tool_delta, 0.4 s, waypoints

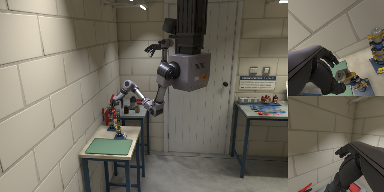R 39 222 2193, -67 74 0, -42 -38 82, 96, tips 15 -12 123, 26 105 124, 5 106 125, -16 106 122, -40 102 103. L -240 634 1821, 0 100 0, 99 0 17, 55, tips 15 -12 124, 24 -82 125, 5 -82 126, -11 -40 66, -27 -38 59. Base. Camera 912, -1 28 96, 100 2 0

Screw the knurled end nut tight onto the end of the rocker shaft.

R500501501 L500500498500500490501t500500500i500499500m500500500r500500500l500500500 B500500500
